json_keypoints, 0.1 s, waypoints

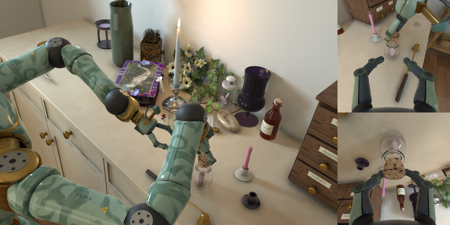R 460 -315 906, 37 -3 -93, 10 100 0, 28, tips 0 -19 96, 0 20 96. L 420 -232 925, 37 -81 -46, -91 -41 0, 30, tips 0 21 96, 0 -20 97. Camera -20 -656 1486, 56 56 -61, 73 -68 5
{"right": {"points": [415.3, -311.0, 1017.4, 457.8, -339.2, 906.1, 462.6, -291.2, 906.2], "thumb": [0.0, -19.0, 95.6], "index": [0.0, 20.1, 96.3]}, "left": {"points": [375.7, -134.7, 979.5, 396.7, -242.4, 924.9, 442.3, -221.9, 924.8], "thumb": [0.0, 20.7, 96.4], "index": [0.0, -20.2, 96.6]}}

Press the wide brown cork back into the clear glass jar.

{"right": {"points": [416.4, -311.0, 1015.0, 458.9, -332.8, 903.5, 462.4, -298.2, 903.5], "thumb": [0.0, 12.3, 76.8], "index": [0.0, -21.8, 63.3]}, "left": {"points": [376.4, -136.1, 979.5, 397.6, -244.0, 925.1, 444.0, -222.7, 924.9], "thumb": [0.0, 21.1, 96.5], "index": [0.0, -20.8, 96.7]}}
